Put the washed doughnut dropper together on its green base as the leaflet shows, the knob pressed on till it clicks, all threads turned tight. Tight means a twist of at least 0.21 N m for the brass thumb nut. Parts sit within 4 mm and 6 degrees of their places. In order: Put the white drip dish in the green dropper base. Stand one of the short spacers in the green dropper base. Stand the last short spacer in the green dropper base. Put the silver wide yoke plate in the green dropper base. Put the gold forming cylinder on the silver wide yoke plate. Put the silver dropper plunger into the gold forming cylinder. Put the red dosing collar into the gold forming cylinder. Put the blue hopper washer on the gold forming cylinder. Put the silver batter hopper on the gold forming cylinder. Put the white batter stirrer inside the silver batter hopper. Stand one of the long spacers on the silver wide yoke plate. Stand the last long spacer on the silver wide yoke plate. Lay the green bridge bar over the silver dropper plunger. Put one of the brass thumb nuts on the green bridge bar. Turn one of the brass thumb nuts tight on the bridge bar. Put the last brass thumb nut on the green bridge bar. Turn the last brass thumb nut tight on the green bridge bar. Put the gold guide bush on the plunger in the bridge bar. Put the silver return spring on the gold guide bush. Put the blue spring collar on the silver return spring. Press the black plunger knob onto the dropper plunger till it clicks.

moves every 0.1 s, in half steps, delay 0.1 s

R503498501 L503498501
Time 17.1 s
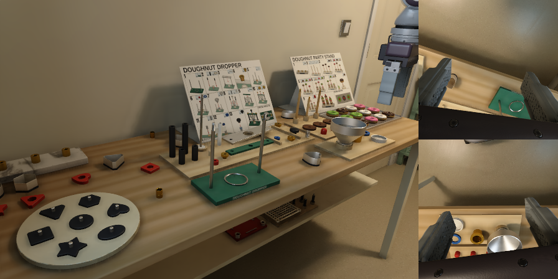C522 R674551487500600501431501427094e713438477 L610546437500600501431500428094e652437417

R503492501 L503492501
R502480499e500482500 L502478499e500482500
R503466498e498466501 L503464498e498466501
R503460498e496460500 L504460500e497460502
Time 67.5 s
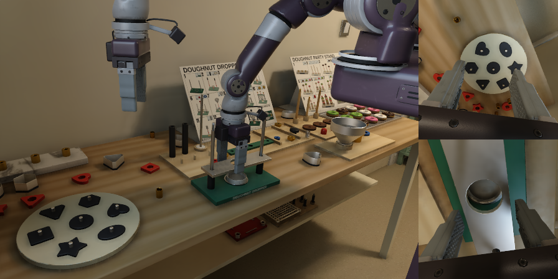C522 R517600451501600501555500417070e562490458 L462546410499600500493500400061e516443406

R504464500500502500500
R504428500
R502400499500502500500
R503386501500504500500
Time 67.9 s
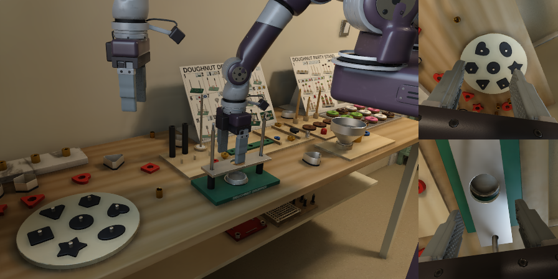C522 R517590451500600501555500416070e563483458 L462546410499600500493500400061e516443406

R504376500
R505374501502504499500
R510382505501506497500
R520394514501508497503
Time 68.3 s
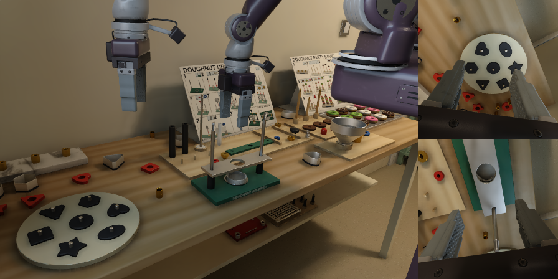C522 R518563451499600501552501414070e568462459 L462546410499600500493500400061e516443406

R545428538499514498500
R568466562499522498500
R585498574502528499500
R591516580502532499500
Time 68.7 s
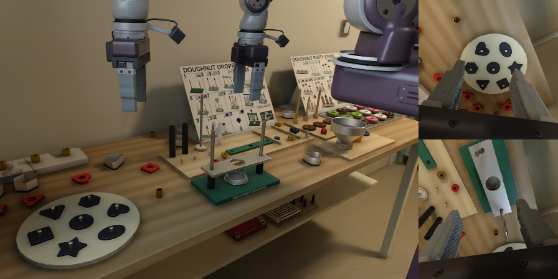C522 R528551461499600500540501408073e576447464 L462546410499600500493500400061e516443406

R594522581501534497500
R595524583501536497500
R595524583502540499500
R594524581500542500503
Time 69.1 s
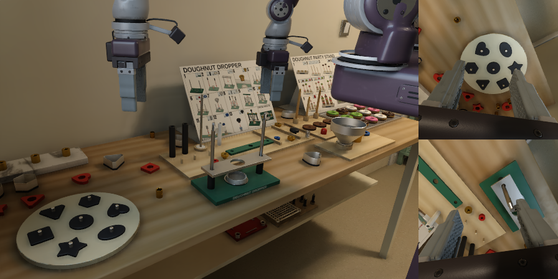C522 R548557479500600500515500401073e582440474 L462546410499600500493500400061e516444406

R597524579500544500500
R601524577502546499500
R601524574502550499500
R604524570501552497500
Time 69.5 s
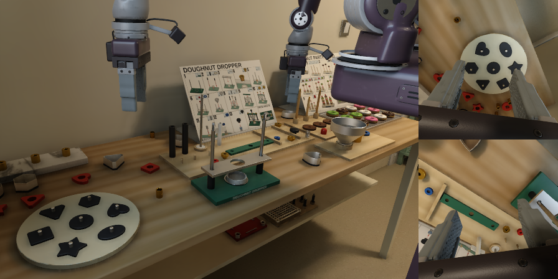C522 R568562496499600500481499402076e587439488 L462546410499600500493500400061e516444406

R606522566501556497500
R608522565502558499500
R610522561502562499500
R612522556500564500503
